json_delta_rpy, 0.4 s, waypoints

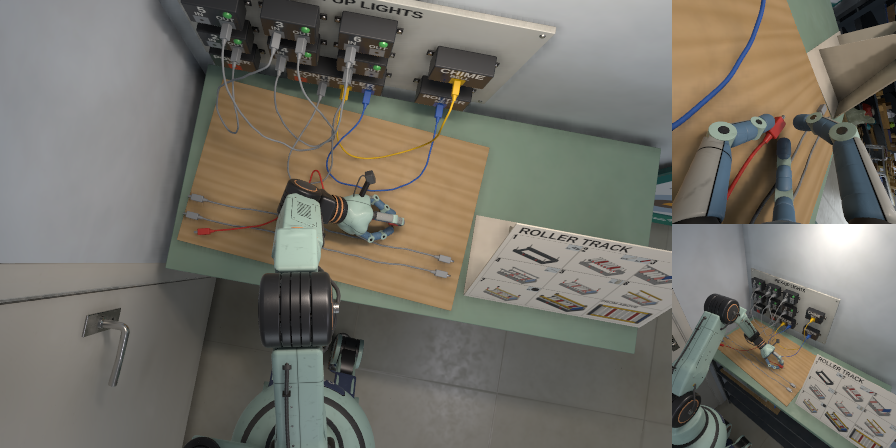R 466 -109 895, 3 -83 -55, -86 -31 41, 26, tips 0 -21 147, 18 11 146, -18 10 147. Base. Camera 347 27 2015, 8 -1 -100, 17 -98 2

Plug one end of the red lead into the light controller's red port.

{"arm": {"position": {"x": -0.5, "y": -3.2, "z": -7.6}, "rotation": {"roll": 0.1, "pitch": -0.1, "yaw": 0.0}, "grip": 0.19, "thumb": {"thumb_x": 0.0, "thumb_y": -0.8, "thumb_z": 0.4}, "index": {"index_x": 0.3, "index_y": 0.3, "index_z": 0.1}, "middle": {"middle_x": -0.3, "middle_y": -0.1, "middle_z": 0.0}}, "base": {"forward": 0.0, "left": 0.3, "turn_left": 0.0}}
